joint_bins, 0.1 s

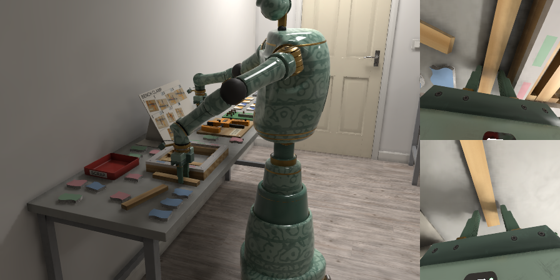R joints 40 47 -19 37 77 -94 23, 428 -615 27, -2 -2 -100, -37 -93 2, 46. L joints 79 47 -115 82 101 -63 32, 456 333 20, -1 1 -100, -40 -92 0, 36. Torso joints 441. Base. Camera 304 1821 708, 3 -94 -33, -100 -2 -1

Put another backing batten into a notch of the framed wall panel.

129 127 128 124 127 130 125 107 128 128 128 128 128 128 128 84 128 128 128 128
